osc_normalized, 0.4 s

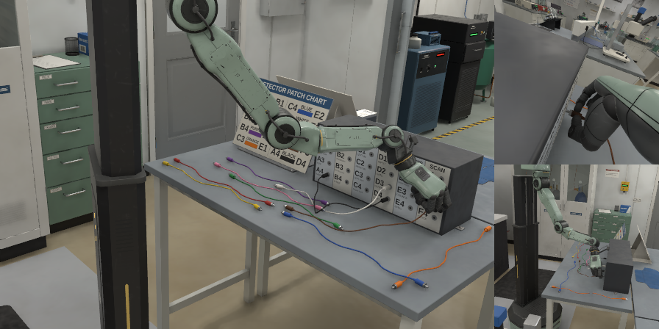R 792 -139 83, 29 10 -95, 34 -94 0, 0, tips 22 42 128, 27 67 131, 8 54 76, -14 52 68. Base. Camera -265 -1411 831, 32 87 -37, 95 -32 4

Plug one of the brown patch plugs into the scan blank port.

[0.023, -0.002, 0.004, 0.000, 0.000, 0.000, 1.00, 0.000, 0.000, 0.000, 0.000, 0.000, 0.000, 0.000, 0.000, 0.000, 0.000, 0.000, 0.000, 0.000, 0.000, 0.000]
